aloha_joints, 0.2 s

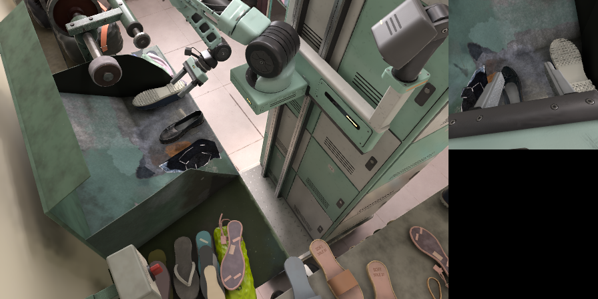R joints 62 69 -23 133 -69 -85 -11, 426 -419 181, 84 -2 -54, -3 -100 -2, 69. Torso joints 747. Camera 675 444 1107, -25 -47 -84, -88 47 0
[1.088, 1.209, -0.400, 2.323, -1.208, -1.476, -0.197, 0.63, 0.747]

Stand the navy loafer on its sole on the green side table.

[1.187, 1.288, -0.449, 2.159, -1.311, -1.502, -0.147, 0.63, 0.747]
